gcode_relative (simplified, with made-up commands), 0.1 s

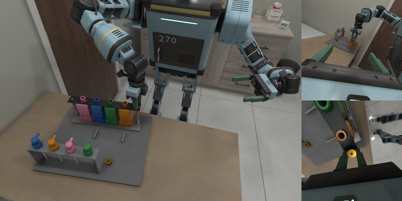R 461 -91 949, 0 0 -100, -100 4 0, 26. L 331 323 1052, 38 -92 -7, -92 -39 8, 110. Base. Camera 1041 139 1560, -70 -20 -69, -30 95 3

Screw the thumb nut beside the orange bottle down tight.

T1 G91 G1 X0.0 Y0.0 Z0.0 A0.0 B0.0 C0.0 S37.9
